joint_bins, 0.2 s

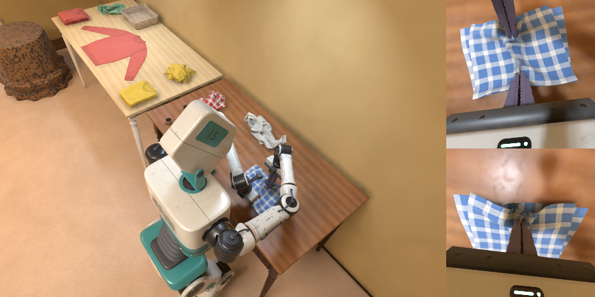R joints 78 3 -81 54 -97 96 50, 519 -24 804, -18 0 -98, -1 -100 0, 2. L joints 95 4 -108 113 -115 81 114, 392 -30 818, 41 1 -91, -1 -100 -1, 2. Torso joints 305. Base. Camera -229 -516 2118, 41 49 -77, 79 -61 3

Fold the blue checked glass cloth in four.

128 128 128 128 128 128 128 60 128 128 128 128 128 128 128 10 128 128 128 128
